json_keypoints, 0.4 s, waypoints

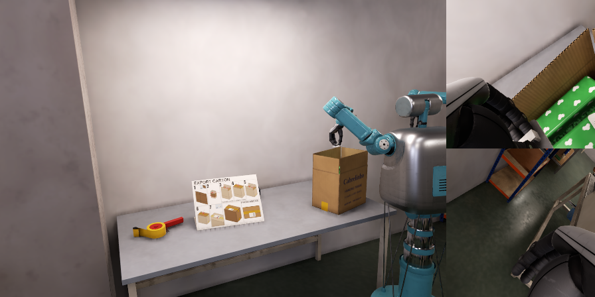R 466 -283 1262, -6 22 -97, 24 -94 -23, 36, tips 15 21 124, 21 72 126, 4 72 125. L 419 282 1196, -19 -11 -97, -85 -47 22, 7, tips 15 -35 124, 21 -58 125, 4 -57 125. Base. Camera -1415 1201 1607, 97 -9 -21, -10 -99 -5
{"right": {"points": [472.7, -309.8, 1379.1, 459.3, -257.2, 1268.5, 472.8, -309.6, 1255.9], "thumb": [14.8, 21.3, 124.4], "index": [20.8, 71.8, 125.7], "middle": [4.5, 71.9, 125.3]}, "left": {"points": [441.9, 295.3, 1313.1, 407.0, 275.7, 1199.1, 430.2, 288.6, 1193.1], "thumb": [14.9, -35.1, 124.2], "index": [21.0, -57.6, 124.7], "middle": [4.5, -57.1, 125.2]}, "base": [0.0, 0.0, 0.000]}

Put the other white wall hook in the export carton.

{"right": {"points": [472.8, -309.8, 1379.0, 459.4, -257.1, 1268.4, 472.9, -309.8, 1255.8], "thumb": [15.1, 22.0, 124.4], "index": [21.6, 71.4, 125.7], "middle": [4.5, 71.9, 125.4]}, "left": {"points": [442.0, 295.9, 1204.0, 410.2, 277.9, 1089.2, 427.2, 287.4, 1084.8], "thumb": [14.8, -44.3, 121.3], "index": [20.3, -52.2, 123.1], "middle": [3.9, -53.4, 123.7]}}
